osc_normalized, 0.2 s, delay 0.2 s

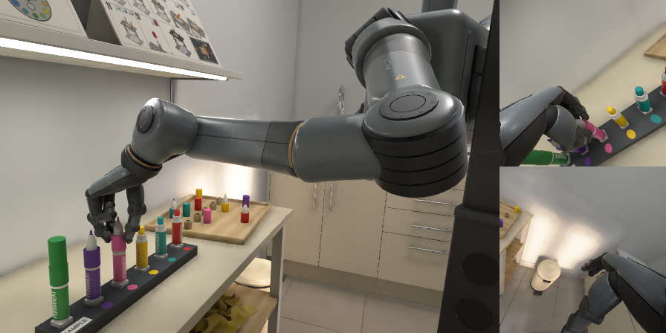R 379 -425 282, 0 -1 -100, 100 -1 0, 96, tips 17 -13 122, 29 106 123, 6 107 125, -18 107 121. L 346 549 118, -2 1 -100, -90 -43 2, 17, tips 17 -30 123, 25 -63 124, 6 -64 124, -13 -41 59. Base. Camera -230 813 358, 69 -70 -18, -71 -71 4

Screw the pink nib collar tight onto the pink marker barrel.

[0.000, 0.000, 0.000, 0.000, 0.000, 0.000, -1.00, 0.000, 0.000, 0.000, 0.000, 0.000, 0.000, 0.000, 0.000, 0.000, 0.000, 0.000, 0.000, -0.002, 0.004, -0.002, -0.001, 0.002, -0.564, 0.96, 0.000, 0.000, 0.000, 0.000, 0.000, 0.000, 0.000, 0.000, 0.000, 0.000, 0.000, 0.000, 0.000, 0.000, 0.000]
